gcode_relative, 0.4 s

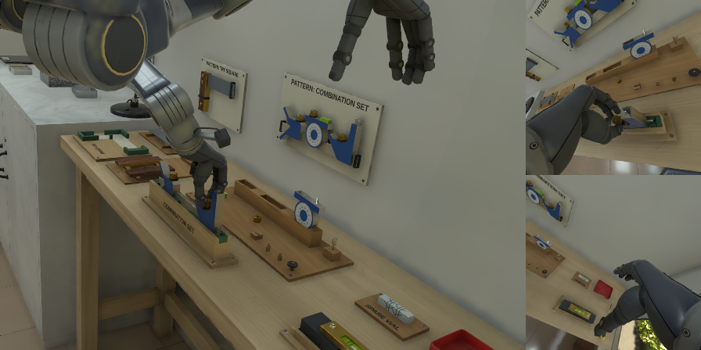R 411 -321 441, 0 0 -100, 100 0 0, 96, tips 15 -12 123, 21 106 124, 4 106 125, -13 107 122, -28 104 102. L 412 62 101, 0 -1 -100, -92 -39 0, 16, tips 15 -31 125, 24 -64 126, 6 -62 125, -10 -42 57, -22 -42 52. Base. Camera -96 -799 534, 56 75 -34, 82 -56 12

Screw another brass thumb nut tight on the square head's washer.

T1 G91 G1 X-0.1 Y-0.8 Z-0.2
T2 G91 G1 X-0.4 Y-0.9 Z0.1 A-0.2 B0.0 C24.1 S17.2
T2 M100 (thumb) 0.0 1.1 0.0
T2 M100 (middle) 0.0 -1.8 0.9
T2 M100 (ring) 0.1 1.4 6.2
T2 M100 (little) -0.2 -0.2 3.5
